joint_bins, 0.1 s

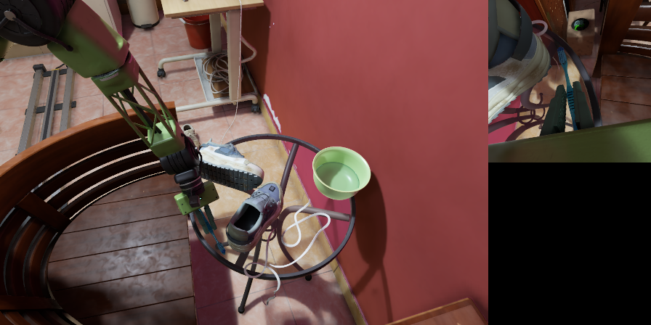R joints 0 56 107 -98 38 -25, 916 -142 634, 32 -60 -73, -89 -46 0, 14. Torso joints 514. Base. Camera 984 -539 1470, 4 61 -79, 100 -5 1

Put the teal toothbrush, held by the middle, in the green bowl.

128 128 128 128 128 128 16 128 128 128 128
